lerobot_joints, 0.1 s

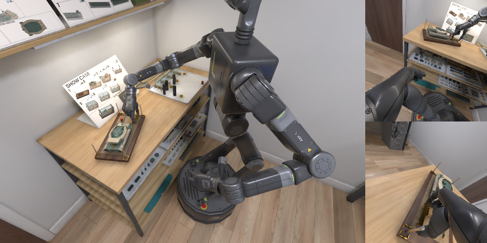R joints 48 36 -58 77 -92 64 129, 481 -144 57, -7 2 -100, 23 97 0, 42, tips 15 8 124, 15 84 125, 7 45 63, -10 43 56, -22 42 51. L joints -50 26 27 123 86 -63 -6, 153 258 54, -21 -72 -66, -97 9 21, 96, tips 15 12 123, 21 -106 124, 4 -106 125, -13 -107 122, -28 -104 102. Torso joints 394. Base. Camera 304 679 804, -9 -71 -70, -99 12 1
{"right_j1.pos": 48.0, "right_j2.pos": 35.9, "right_j3.pos": -57.9, "right_j4.pos": 77.0, "right_j5.pos": -92.0, "right_j6.pos": 63.6, "right_j7.pos": 129.0, "right_grip.pos": 44, "right_thumb_x.pos": 14.7, "right_thumb_y.pos": 7.6, "right_thumb_z.pos": 124.5, "right_index_x.pos": 14.9, "right_index_y.pos": 84.0, "right_index_z.pos": 125.2, "right_middle_x.pos": 6.7, "right_middle_y.pos": 44.8, "right_middle_z.pos": 62.6, "right_ring_x.pos": -10.5, "right_ring_y.pos": 42.6, "right_ring_z.pos": 55.6, "right_little_x.pos": -22.0, "right_little_y.pos": 41.8, "right_little_z.pos": 50.8, "left_j1.pos": -50.4, "left_j2.pos": 26.3, "left_j3.pos": 27.1, "left_j4.pos": 122.9, "left_j5.pos": 86.4, "left_j6.pos": -63.3, "left_j7.pos": -5.9, "left_grip.pos": 100, "left_thumb_x.pos": 15.1, "left_thumb_y.pos": 12.0, "left_thumb_z.pos": 123.1, "left_index_x.pos": 21.1, "left_index_y.pos": -105.7, "left_index_z.pos": 124.2, "left_middle_x.pos": 4.0, "left_middle_y.pos": -106.2, "left_middle_z.pos": 125.3, "left_ring_x.pos": -12.5, "left_ring_y.pos": -106.9, "left_ring_z.pos": 121.5, "left_little_x.pos": -28.1, "left_little_y.pos": -104.4, "left_little_z.pos": 102.2, "t1.pos": 394.4, "forward.pos": 0.0, "left.pos": 0.0, "turn_left.pos": 0.0}

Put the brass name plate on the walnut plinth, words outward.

{"right_j1.pos": 48.6, "right_j2.pos": 34.8, "right_j3.pos": -57.8, "right_j4.pos": 74.4, "right_j5.pos": -90.3, "right_j6.pos": 65.4, "right_j7.pos": 127.7, "right_grip.pos": 28, "right_thumb_x.pos": 17.1, "right_thumb_y.pos": 39.2, "right_thumb_z.pos": 119.7, "right_index_x.pos": 18.0, "right_index_y.pos": 53.1, "right_index_z.pos": 119.7, "right_middle_x.pos": 6.8, "right_middle_y.pos": 44.3, "right_middle_z.pos": 62.9, "right_ring_x.pos": -10.2, "right_ring_y.pos": 42.5, "right_ring_z.pos": 55.7, "right_little_x.pos": -21.6, "right_little_y.pos": 41.7, "right_little_z.pos": 50.7, "left_j1.pos": -50.4, "left_j2.pos": 26.3, "left_j3.pos": 27.0, "left_j4.pos": 122.9, "left_j5.pos": 86.4, "left_j6.pos": -63.3, "left_j7.pos": -5.9, "left_grip.pos": 100, "left_thumb_x.pos": 15.0, "left_thumb_y.pos": 12.0, "left_thumb_z.pos": 123.1, "left_index_x.pos": 21.1, "left_index_y.pos": -105.6, "left_index_z.pos": 124.2, "left_middle_x.pos": 4.0, "left_middle_y.pos": -106.2, "left_middle_z.pos": 125.3, "left_ring_x.pos": -12.6, "left_ring_y.pos": -106.9, "left_ring_z.pos": 121.5, "left_little_x.pos": -28.1, "left_little_y.pos": -104.4, "left_little_z.pos": 102.2, "t1.pos": 394.4, "forward.pos": -0.2, "left.pos": -0.1, "turn_left.pos": 0.0}
